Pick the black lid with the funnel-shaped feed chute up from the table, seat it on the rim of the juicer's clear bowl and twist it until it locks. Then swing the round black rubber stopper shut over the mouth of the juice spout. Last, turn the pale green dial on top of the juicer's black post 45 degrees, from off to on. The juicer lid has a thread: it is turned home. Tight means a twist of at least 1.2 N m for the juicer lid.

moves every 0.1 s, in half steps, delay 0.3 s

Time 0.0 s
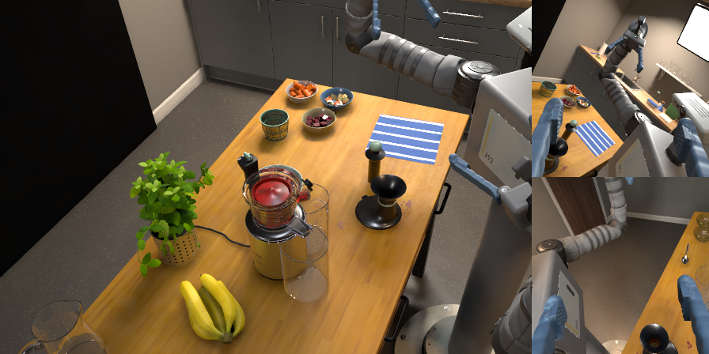C543 R569642517514550414401505487124e556688600 L582640413487507599590459515124e595718363

hold
R499514496 L490508505497498501500
R497536491504498501500 L473518510495496503500
R495568484506494502500 L447536520489492502500
R492598474509492505500 L423550529484488505500
R492618468509492505500 L408562536481484506500
R491628465511490504500 L400568540478484508500e503518503
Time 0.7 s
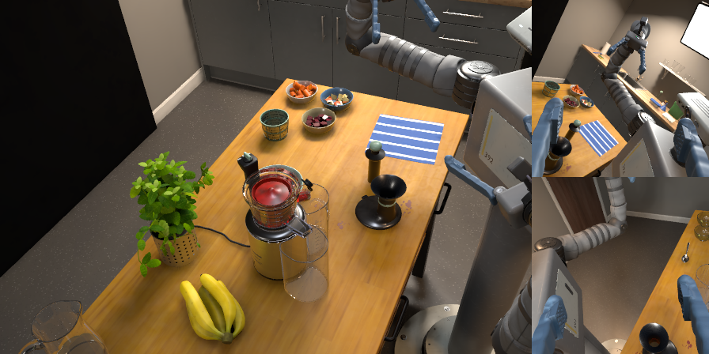C543 R569645516515551415401505486124e556690601 L580642414486508599590461517124e595718362

R493630466511490504500 L398568539479482506500e498516506
R491630465513490504500 L396568539479482506500e497512508
R491630465513490506500 L398568539479482506500e495512509
R491630465513490506500 L398568539478482508500e492510510
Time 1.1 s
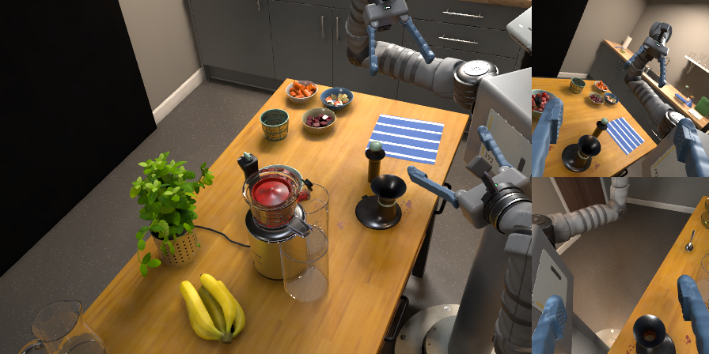C543 R567665511518555419402503481124e558701604 L564652421477519595590466528124e597721362

R490632467511490506500 L398568539477482507500e489508513
R492632468511490504500 L397568537477482507500
R492630468511492504500 L397568537478482508500
R493630466511492506500e512548496 L397568537478482508500
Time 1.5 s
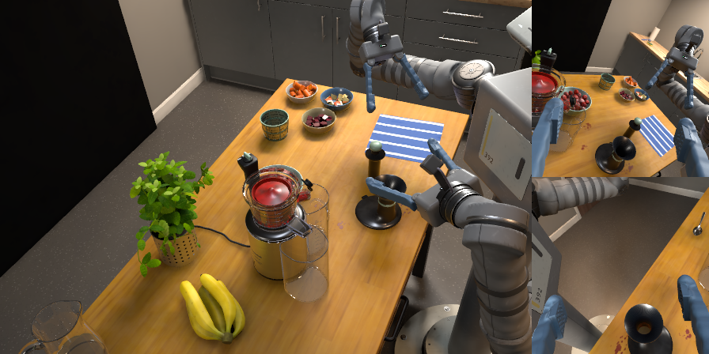C543 R566685505520561423403502476124e561711606 L549662427468528591588473539124e596723364

R491630465511492506500 L398568539478482508500
R491630465511490506500 L398568539478482508500
R491616470511492506500 L399566538478482508500
R493594477509494505500 L399566538478482508500e473504537
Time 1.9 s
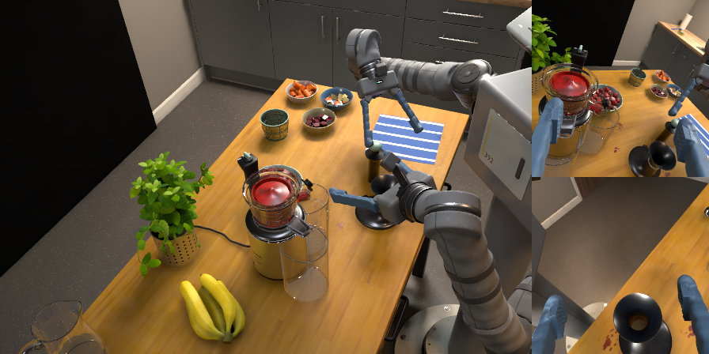C543 R564710499523566429405501470124e564720607 L529676434457539581584484552124e593724366

R497562484507496504500 L408558534481484506500
R498534493 L425548528485486506500
R499512497 L450530517490490505500
L474516508
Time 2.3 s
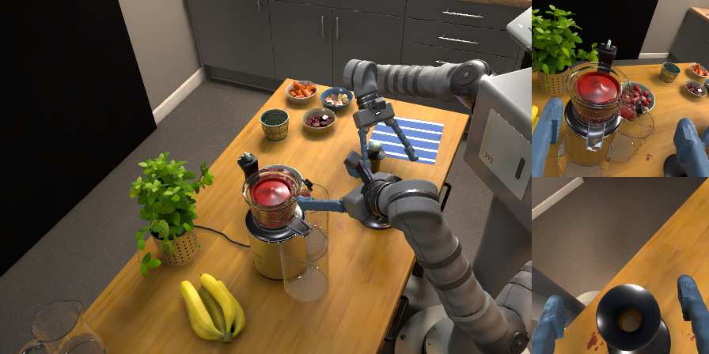C543 R562729494525571434406500465124e565727605 L511687441448547571579495561124e589724371

L489504502497496501500
hold
hold
hold
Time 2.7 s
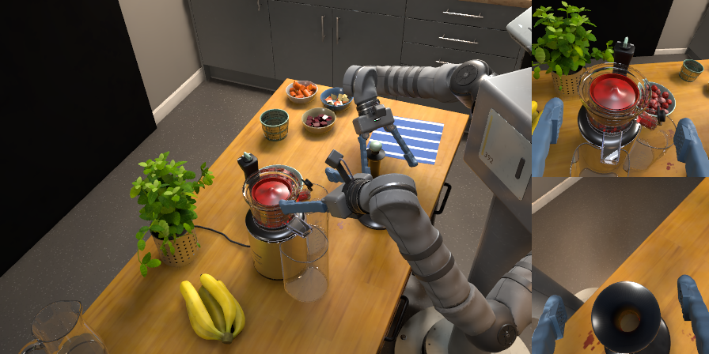C543 R562732493525572435407500465124e565729604 L503693444443550566576500565124e586725375

R500508500 L499522504497500497487
R500516500498500499500 L498546506494500494462
R501530498496500499500 L495582509491500490500
R501538498 L492604512487500487460e511536506
R503544499496500499500 L489620513486500487500e509540510
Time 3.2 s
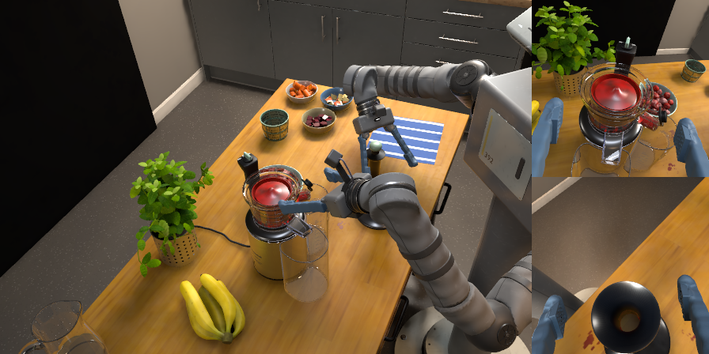C543 R562732493524572435406500465124e565729604 L503693444443550565575500566124e586725375

R501546498496500499500 L489622515486500487460e509538511
R503548499496500499500 L489612513489498490471e511540510
R501546498496500499500 L489598513492498493500e511540512
R501538498496500499500 L490576511
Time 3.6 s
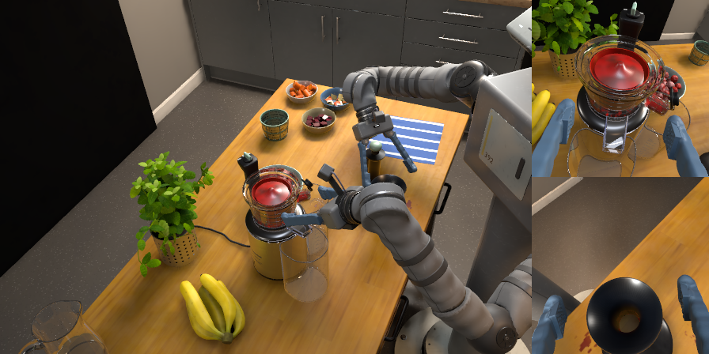C543 R562737493525571434406500465124e568731606 L502707446446557562575500566101e588730376

R501530498 L493554508
L496530505
R500508500
L499504502
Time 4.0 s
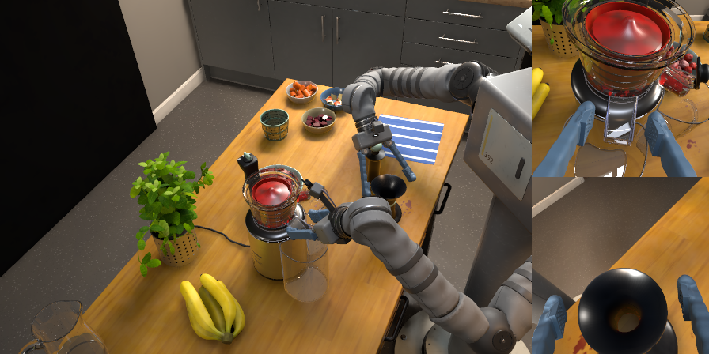C543 R562745492526569432407500464124e573734609 L500725448449564558575500567058e590737378

R500502500500500500460 L500500500500500500460
R500500500500500500460 L500500500500500500460
R500500500500500500460 L500500500500500500460
R500500500500500500460
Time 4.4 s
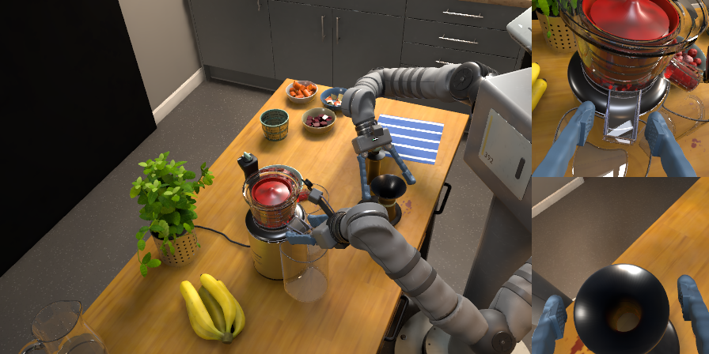C543 R562748492526568432407500464124e574735609 L499731449449564557575500567058e591739379

R500500500500500500460 L500500500500500500460
R500500500500500500490 L499500497500500500490
R500500500500500500490 L499500497500500500490
R500500500500500500490 L499500497500500500490
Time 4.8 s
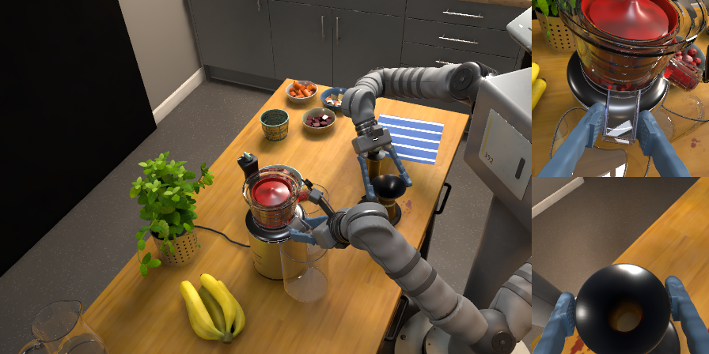C543 R562748492526568432407500464099e574735609 L499731449449564557575500567036e591739379

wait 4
R500480500
R498458499
R489426494500504500500
R477400488500506500500
R460386480500510500500
R448380474500514500500
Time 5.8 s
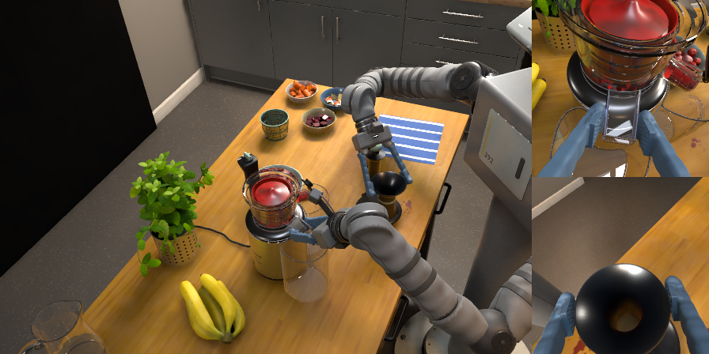C543 R562744492526568432406500465099e573734609 L499731449449564557575500567036e591739379

R441380469498516499500e426460437
R439380469497518501500
R439380467497518501500
R439380467499518502500
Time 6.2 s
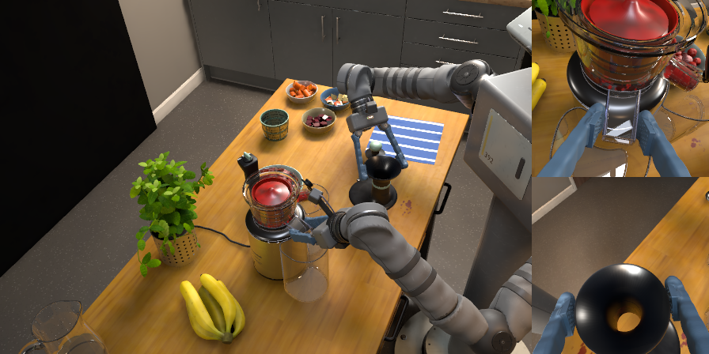C543 R555725489522569431404501471099e562729602 L499731449449564557575500567036e591739379

R437380468500518500500
R437380468500518500500
R435382467498518499500
R431386466497518501500
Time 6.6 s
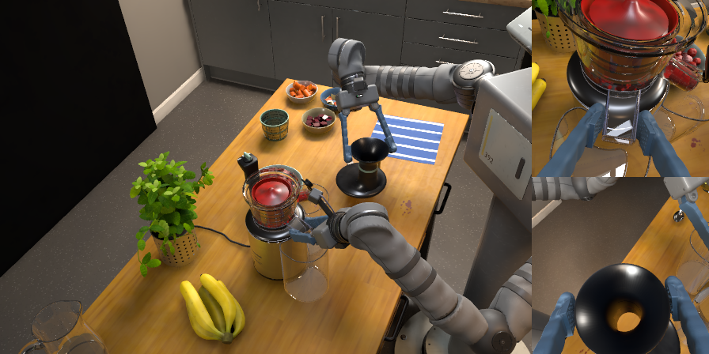C543 R545704483514569429402500481099e551719591 L499731449449564557575500566036e591739379

R420396460498520499500e470422439
R409408457498522499500e476426435
R396428450499524496500
R385448446499526496500
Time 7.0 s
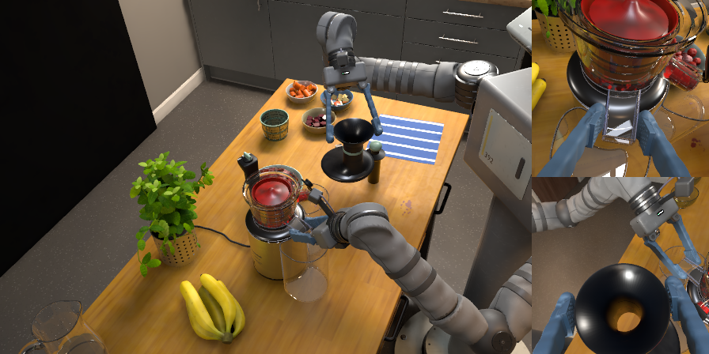C543 R533684478507568427400501491099e543704581 L499731449449564557575500566036e591739379

R378472444498526493500
R374490443498526493500
R373502444499526491500
R373506444499526491500
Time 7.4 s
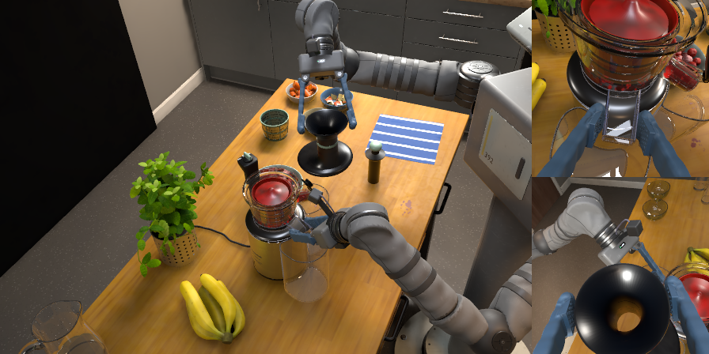C543 R515672470500568427400504504099e539691569 L499731449449564557575500566036e591739379

R386510451498522493500
R403512457499518496500
R429512467499512497500e498490444
R449510476
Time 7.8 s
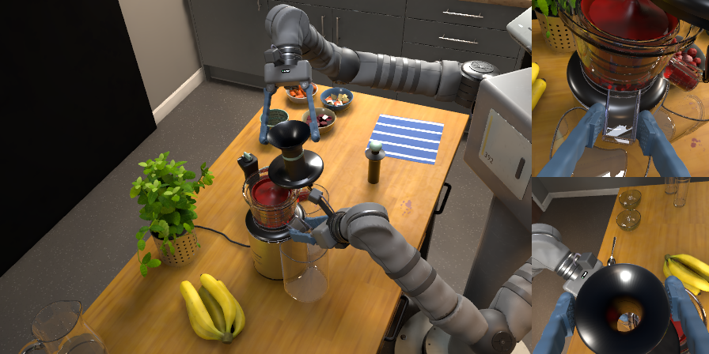C543 R494672460494568427402510518099e537685557 L499731449449564557575500566036e591739379

R470506488
hold
hold
hold
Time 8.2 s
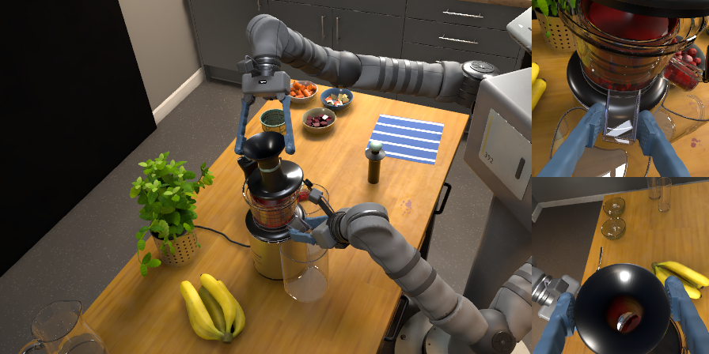C543 R482674455490568427404512524099e536682547 L499731449449564557575500566036e591739379

R501512498
R500520500
R498520499
R496514501
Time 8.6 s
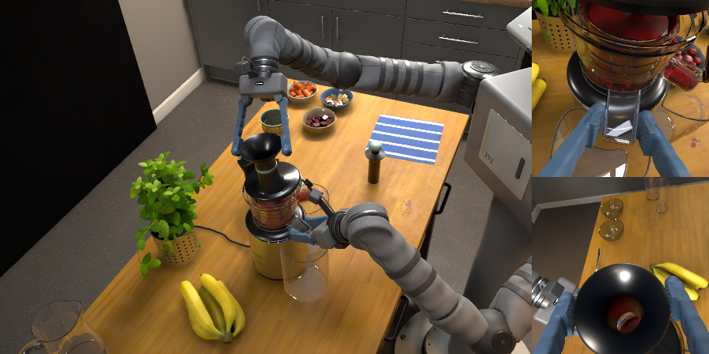C543 R481674455490568427404512525099e536682546 L499731449449564557575500566036e591739379

R491508501
R486504504
R486500504
R489500502501500503500
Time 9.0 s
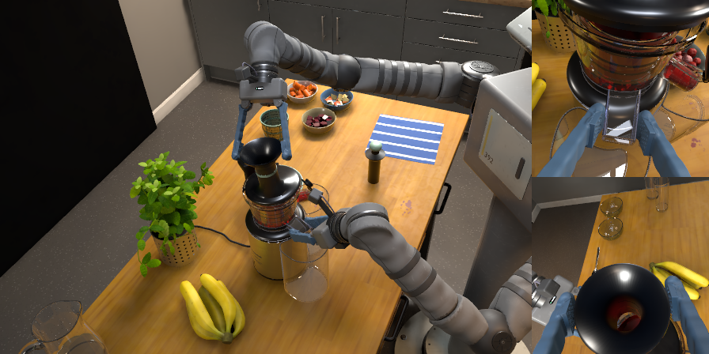C543 R481677454490568427404512524099e536684547 L499731449449564557575500566036e591739379

R493502502502500507500
R500504500502500511500
R503506499504500514500
R504506499505500516500
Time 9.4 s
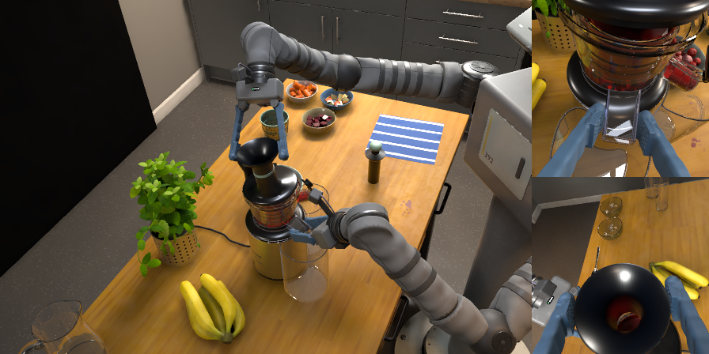C543 R479677455491567427404513524099e536683546 L499731449449564557575500566036e591739379

R507508498505500516500
R509512499505500516500
R509514499504500514500
R507514498504500512500
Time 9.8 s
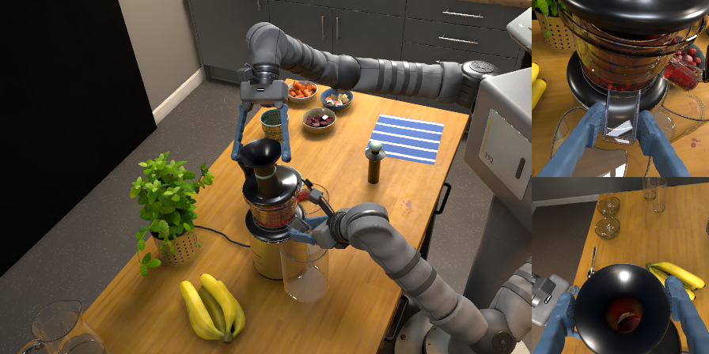C543 R480678454488568428403509525099e536685547 L499731449449564557575500566036e591739379

R505514497
hold
R499512497502498501500
hold
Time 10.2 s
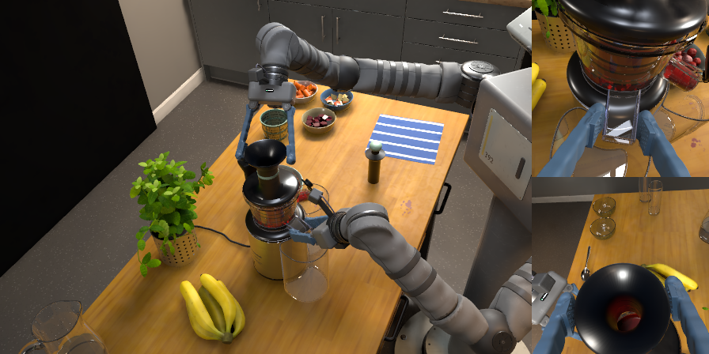C543 R483678454482568429403501525099e536687550 L499731449449564557575500566036e591739379

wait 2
R494498498499498496500
R492486499499498491500
R489474501495498484500
R489468501494500481500
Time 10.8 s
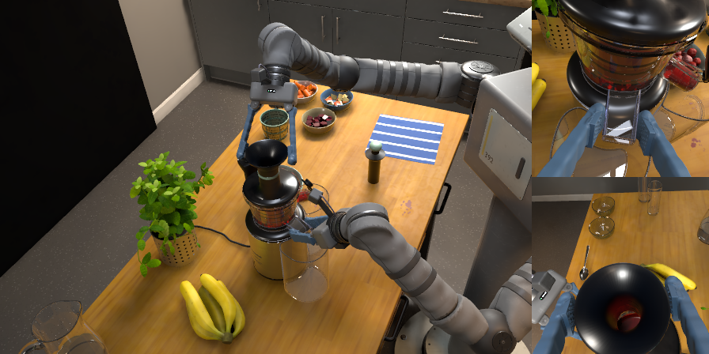C543 R483678454481568429403500525099e536687551 L499731449449564557575500566036e591739379

R493476502495502484500
hold
hold
hold
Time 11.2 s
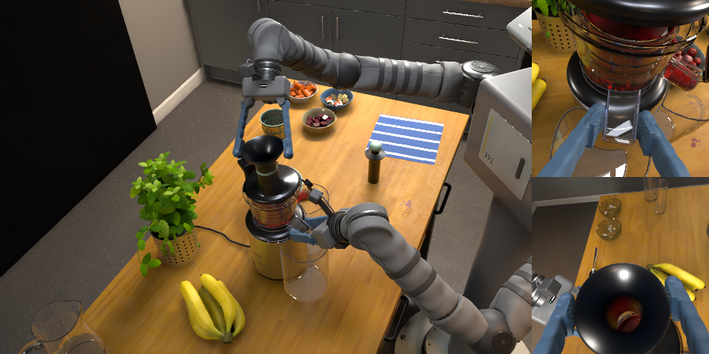C543 R481675454489568427403510524099e536683548 L499731449449564557575500566036e591739379

hold
R499510502502500501500
R499520502504498499500
R497522503
R495514503
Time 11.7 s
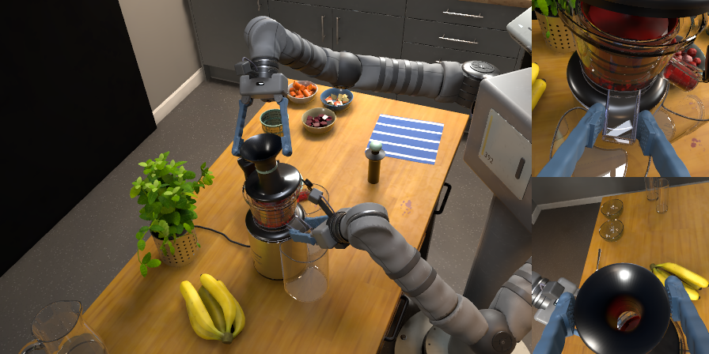C543 R481674454490567427404512525099e536682546 L499731449449564557575500566036e591739379

R491506503
R489502502
R487500502
R489500502501502503500
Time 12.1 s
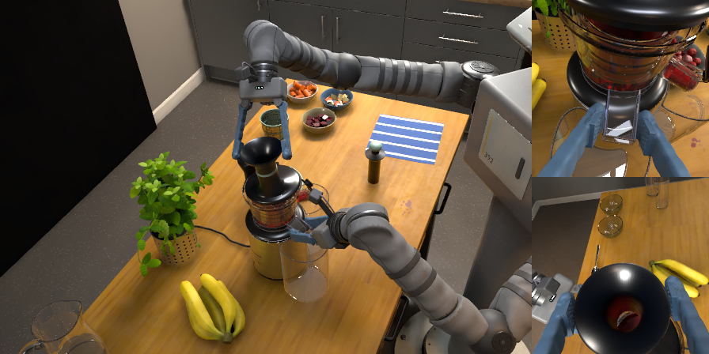C543 R481677455490569428404512524099e536683547 L499731449449564557575500566036e591739379

R493502502502500507500
R500504500502500511500
R504506499504498514500
R504506499505498516500
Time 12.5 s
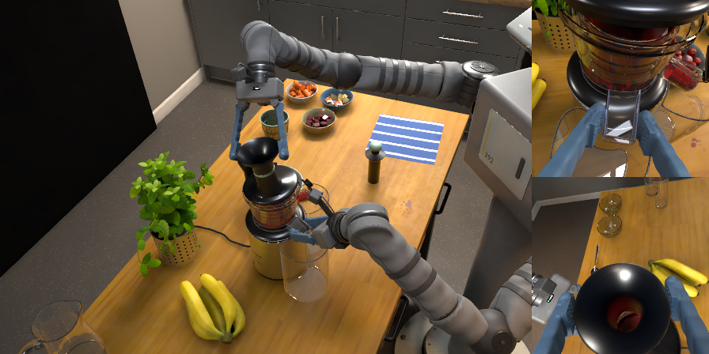C543 R479677455491569428404513524099e536682546 L499731449449564557575500566036e591739379

R507508498505498516500
R509510499504500518500
R509512499
R508512501502500511500
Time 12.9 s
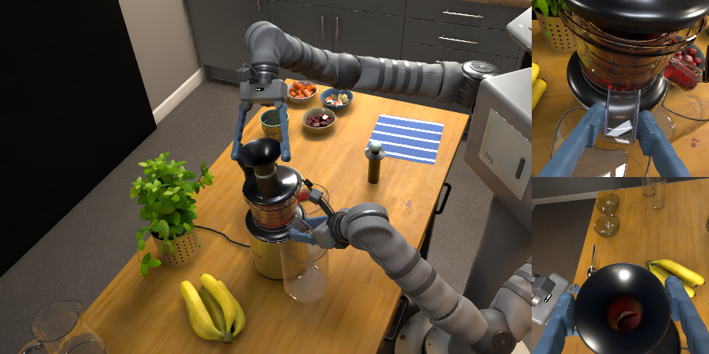C543 R480678455488569429404509525099e536683547 L499731449449564557575500566036e591739379

R504512501
R501510503
hold
hold
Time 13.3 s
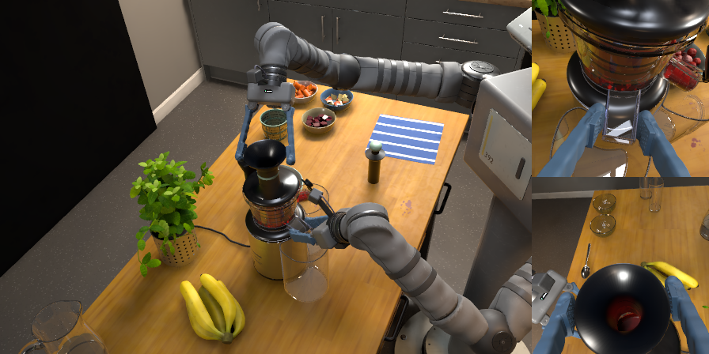C543 R483678454483570430403501525099e536685550 L499731449449564557575500566036e591739379

R497502503499500497500
R497494503496500494500
R495490503494500492500
R495488503496500488500
hold
R498494499499500496500 L498500499500500500500
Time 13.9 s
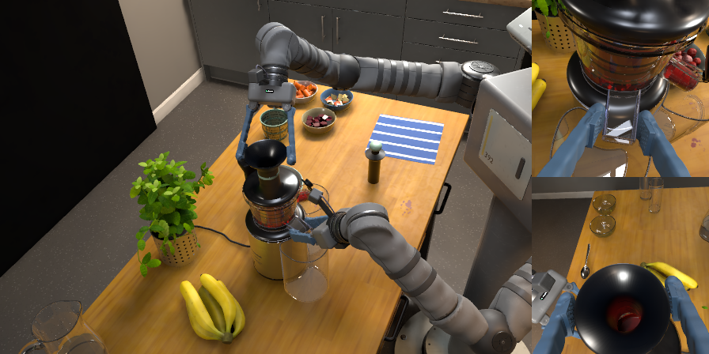C543 R483678454483569429403502525099e536685550 L499731449449564557575500566036e591739379

hold
hold
hold
R500502500
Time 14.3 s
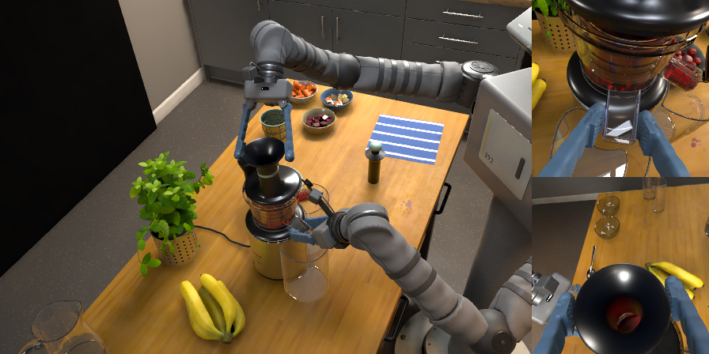C543 R482677454487568428403507525099e536684549 L499731449449564557575500566036e591739379

R500506500
hold
R498504499
R497502501
R496502501
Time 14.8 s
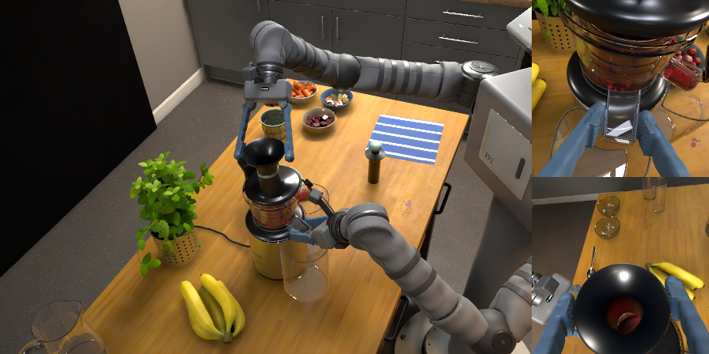C543 R482677454487568428403507525099e536684549 L499731449449564557575500566036e591739379

R493500502
R493500502
R496500501499500502500
R500500500501500503500
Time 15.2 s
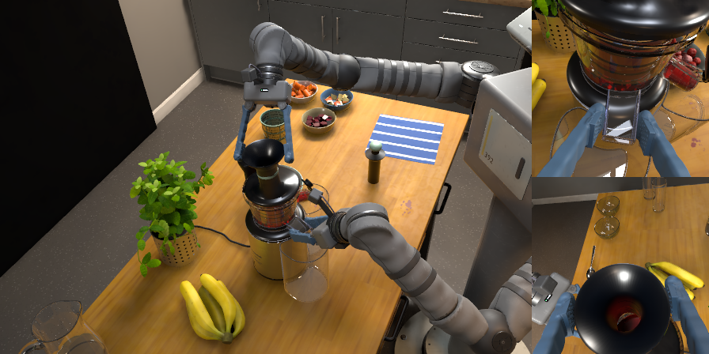C543 R482678454487568428403507525099e536685549 L499731449449564557575500566036e591739379

R500502500501500504500
R503502499502500507500
R504504499502500507500
R506504500501500509500
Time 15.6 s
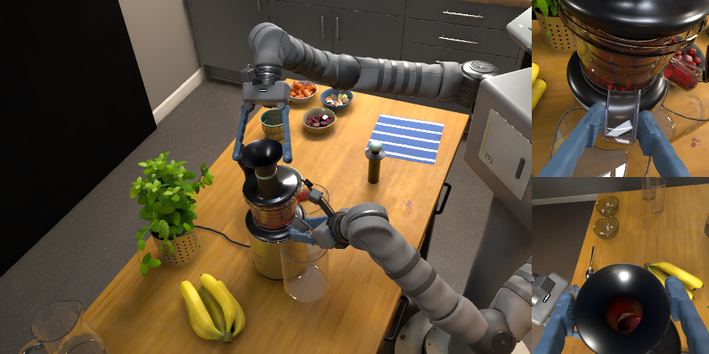C543 R481678454486568428403507525099e536685549 L499731449449564557575500566036e591739379

R507506498501500509500
R507506498502500507500e499514504
R504506499
R502506501
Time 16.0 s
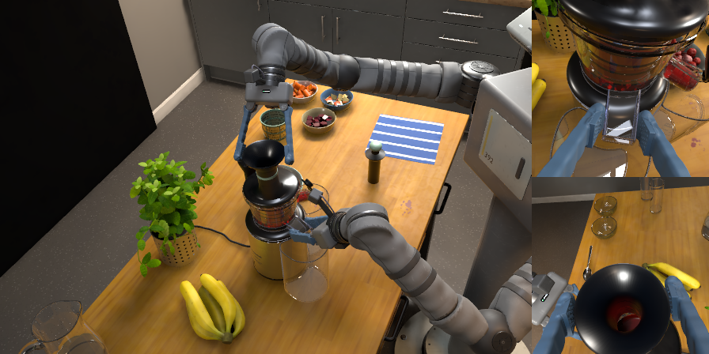C543 R482678454484568429403503525099e536686550 L499731449449564557575500566036e591739379

R500506500502498501500
hold
hold
hold
